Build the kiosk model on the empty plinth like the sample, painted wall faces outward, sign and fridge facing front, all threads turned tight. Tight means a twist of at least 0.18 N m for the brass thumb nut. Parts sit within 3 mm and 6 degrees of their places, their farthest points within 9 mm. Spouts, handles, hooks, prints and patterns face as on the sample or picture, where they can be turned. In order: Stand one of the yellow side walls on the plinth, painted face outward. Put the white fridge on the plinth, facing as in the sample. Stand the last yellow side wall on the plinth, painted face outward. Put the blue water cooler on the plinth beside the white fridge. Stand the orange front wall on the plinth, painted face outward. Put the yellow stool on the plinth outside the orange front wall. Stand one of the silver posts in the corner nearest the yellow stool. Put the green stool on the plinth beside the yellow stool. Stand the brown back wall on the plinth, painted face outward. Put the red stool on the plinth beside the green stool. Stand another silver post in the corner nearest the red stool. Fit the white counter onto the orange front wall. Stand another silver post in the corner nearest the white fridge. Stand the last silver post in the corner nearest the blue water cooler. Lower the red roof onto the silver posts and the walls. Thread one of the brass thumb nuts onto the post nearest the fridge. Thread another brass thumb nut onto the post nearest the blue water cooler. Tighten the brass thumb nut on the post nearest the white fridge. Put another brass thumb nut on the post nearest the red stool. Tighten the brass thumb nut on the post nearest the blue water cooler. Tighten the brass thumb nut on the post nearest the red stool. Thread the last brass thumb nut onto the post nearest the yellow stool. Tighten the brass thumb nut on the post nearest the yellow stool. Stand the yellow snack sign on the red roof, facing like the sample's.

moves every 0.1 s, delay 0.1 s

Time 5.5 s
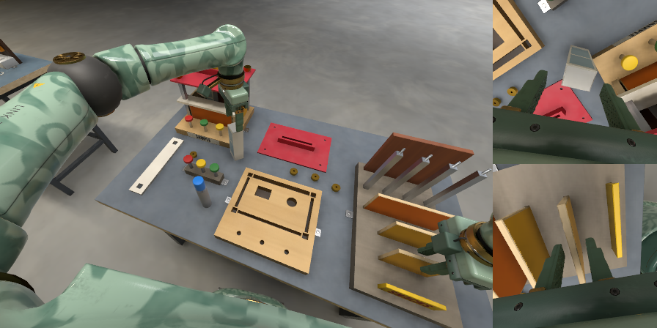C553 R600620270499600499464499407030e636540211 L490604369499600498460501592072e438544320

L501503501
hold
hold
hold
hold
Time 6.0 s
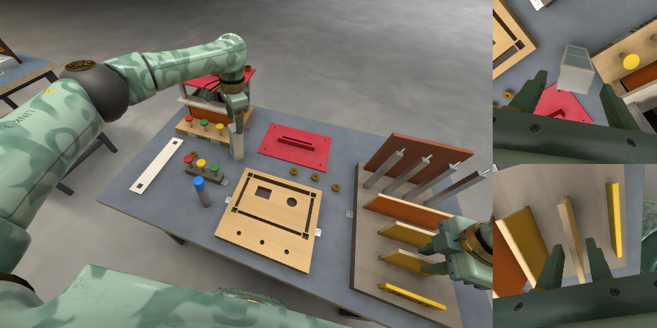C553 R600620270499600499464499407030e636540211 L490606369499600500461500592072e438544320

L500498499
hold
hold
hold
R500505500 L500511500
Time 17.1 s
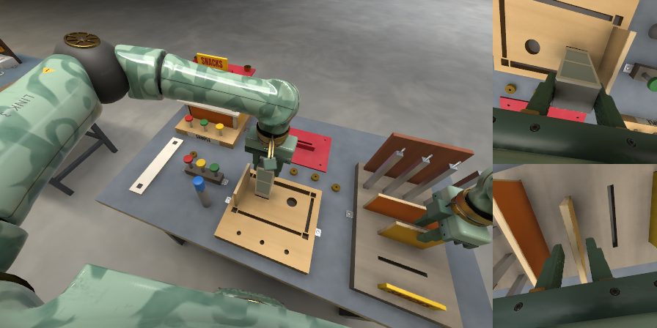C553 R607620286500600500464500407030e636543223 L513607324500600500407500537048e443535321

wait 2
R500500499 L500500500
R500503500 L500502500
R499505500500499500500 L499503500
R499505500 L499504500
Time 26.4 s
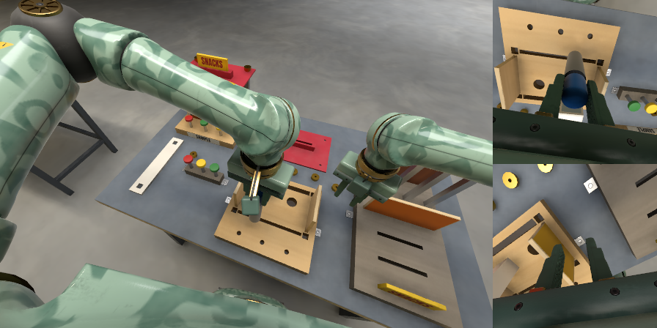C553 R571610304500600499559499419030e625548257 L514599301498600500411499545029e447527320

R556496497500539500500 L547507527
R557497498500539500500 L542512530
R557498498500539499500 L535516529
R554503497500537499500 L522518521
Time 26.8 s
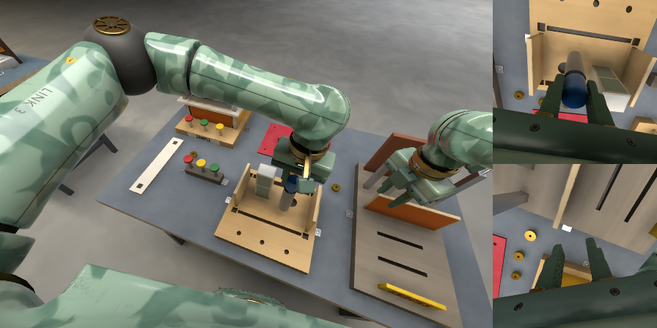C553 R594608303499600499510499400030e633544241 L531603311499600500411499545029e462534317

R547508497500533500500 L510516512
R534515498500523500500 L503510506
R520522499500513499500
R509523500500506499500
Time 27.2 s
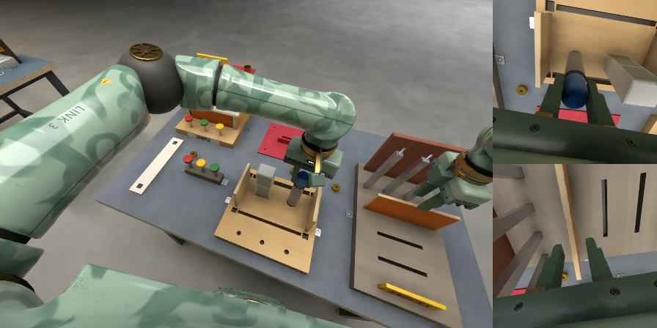C553 R612614303499600499467499406030e634545235 L536608315500600500411499545029e465538317

R501519500
R499512499
hold
hold
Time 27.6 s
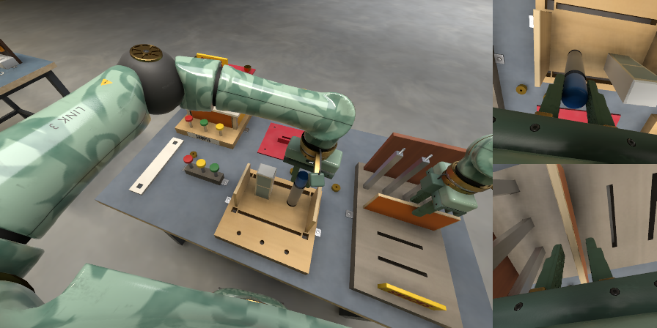C553 R613621303499600499464499407030e634547236 L535608315500600500411499545029e465538317

hold
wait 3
L499499499
hold
hold
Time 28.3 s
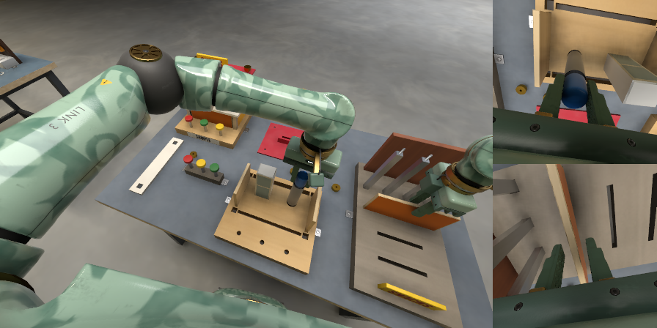C553 R613621303499600499464499407030e634547236 L535608315500600500411499545029e464538317

hold
R500501500 L500500500
R500503500 L500502499
R499504500 L500503499
R499505499 L500504499
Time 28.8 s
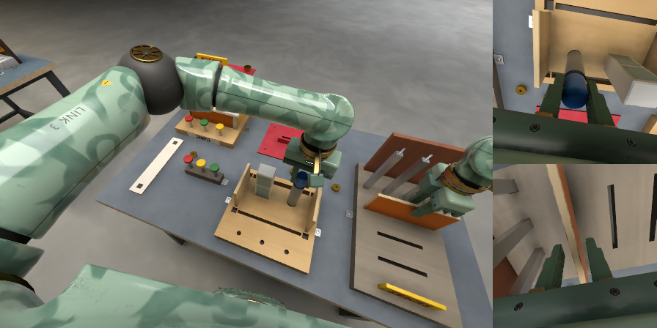C553 R613622303499600499464499407030e634547236 L535609315500600500411499545029e465538317

R500505499 L500505500
R500505500 L500505500
R500505500 L500504499
R500505499 L499504499
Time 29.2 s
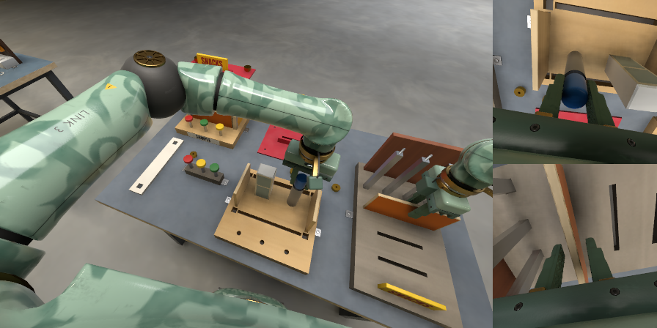C553 R613624303499600499464499407030e633548236 L535611315499600500411499545029e465540316

R500504499 L499504499
R500501500501500500500 L500504500
R500499500501500500470 L500504500
L500504500
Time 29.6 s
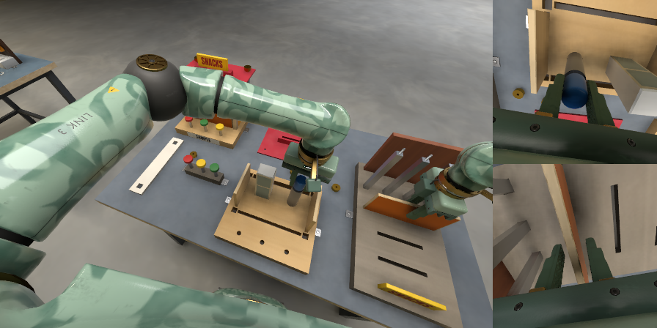C553 R613626303499600500464500407008e633549236 L535614315500600500411499545029e465541316

L500504500
L499504499
L499503499
hold
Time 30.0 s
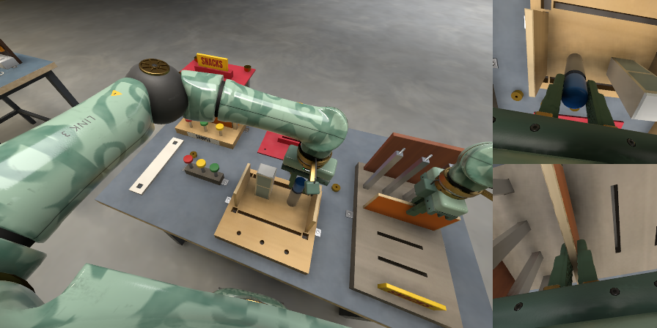C553 R613626303499600500464500407009e633549236 L535615315500600501411499545029e465542316

L500501500
hold
hold
R499489500 L500501500500500500517
R499477500 L499500500
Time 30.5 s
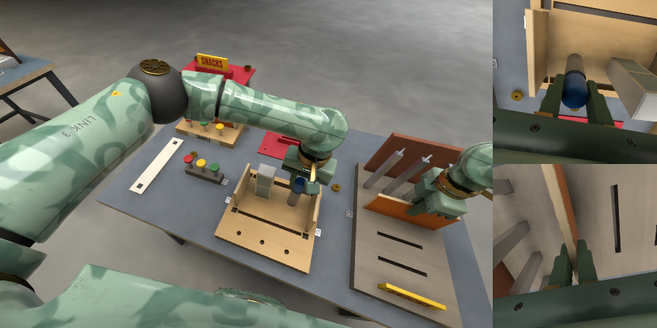C553 R613622303499600500464500407009e634548236 L535615315499600500411499545045e465542316

R497467498 L499500499
R490462496 L500497499
R476461491 L500488499
R462463486 L499478500
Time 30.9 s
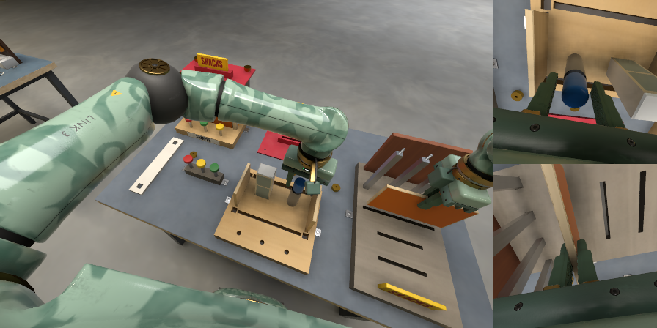C553 R606606300499600500464500407009e635543233 L535612315499600500411499545046e465541316

R452469484 L493474500500502500500
R446474484e496490517 L486474499500505500500
R442479486e494490525 L471479500500510500500
R440482487 L457484502500516500500e455495509
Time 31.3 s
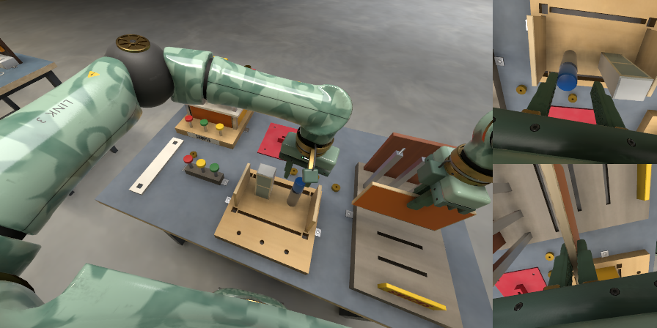C553 R585597294500600500464500407009e633539239 L528603315500600501415499552046e457534319

R439485490 L448490505500519500500
R438487493 L445496508499521500507
R438490495 L444501512499522501500
R437492498 L444505515500522501500
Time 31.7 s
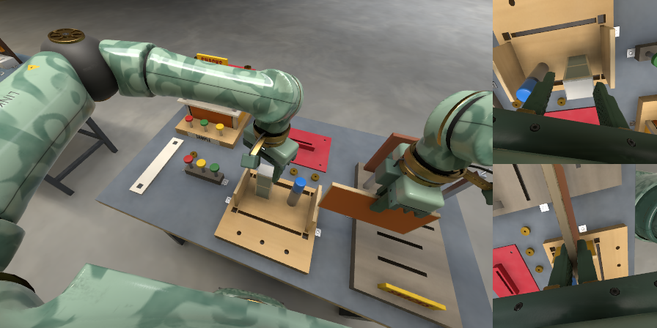C553 R556591291500600500464500407009e625535259 L503600320500600500438500578053e433535321

R437496501 L446508519500522501500
R438501504 L448510522500522501500
R439508507 L451513524500522501500
R442516509 L454516527500521500500
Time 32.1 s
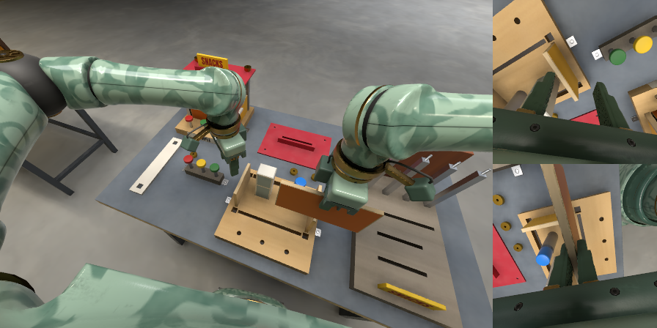C553 R530593293501600499464500407009e604532282 L481605330500600500467500594053e412541316

R450528509 L457520529500520500500
R460538508e462534519 L460524530500519501500
R475544505 L467528528500516501500
R488544504 L475531523501513500500
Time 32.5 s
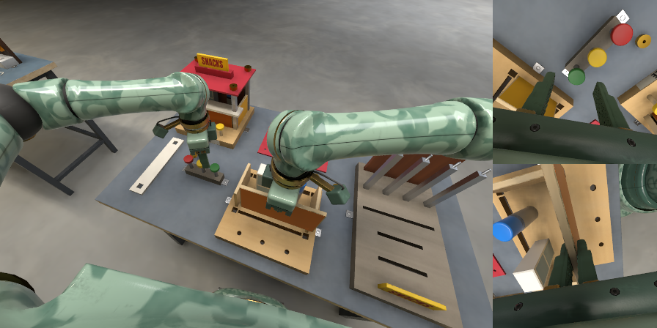C553 R516607296500600499464499407009e588544290 L466615341500600499491501600053e402549310

R497535505 L485528514501508500500
R501523506 L494522506501504501500
R502512504 L499512502
R501504501
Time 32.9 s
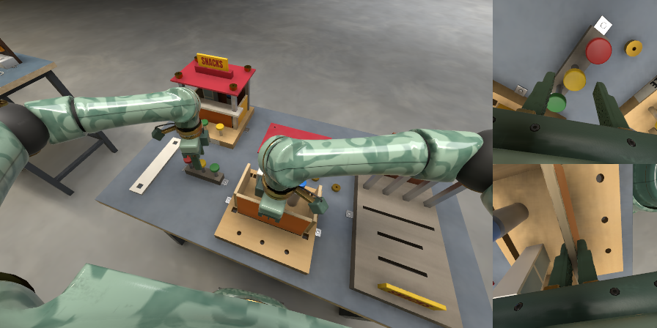C553 R515618299500600500464499407009e587552289 L462625345500600499499501600053e401554308

hold
hold
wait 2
L501499499
hold
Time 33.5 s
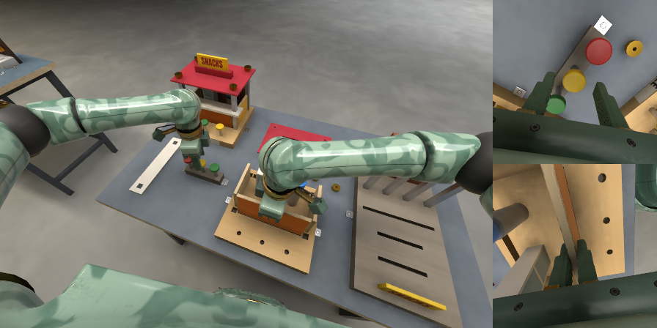C553 R515619299500600500464499407009e587553289 L462625345500600500499500600053e401554308

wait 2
L500500500
R500501500 L500503500
R500502500 L500505500
R500503499 L500505499
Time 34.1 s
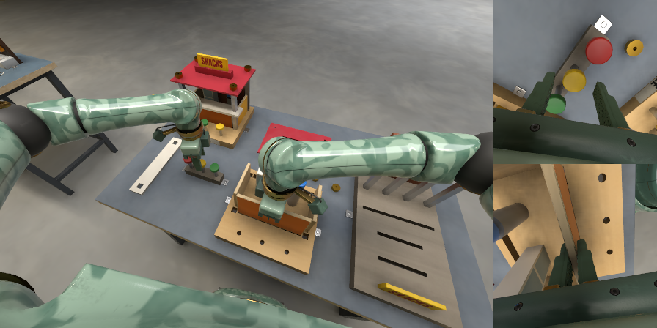C553 R515619299500600500464499407009e587553289 L462626345500600500499500600053e402555308

R500504499 L500505499
R500504500 L500505499
R500504500 L501505500
R500505500 L501505500
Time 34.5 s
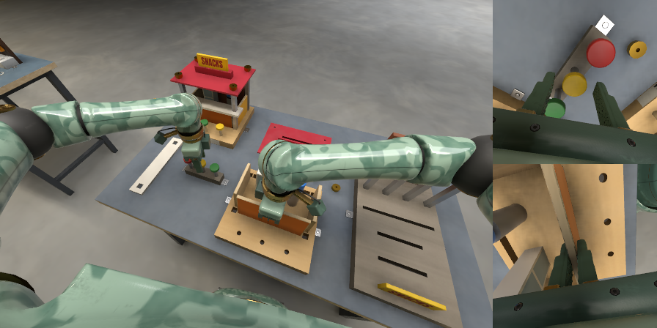C553 R515621299500600500464499407009e587555289 L462628345500600500499500600053e402556308

R500505500 L500504500
R500505499
R500505499 L499500499500500500460
R500506500 L500500499500500500460
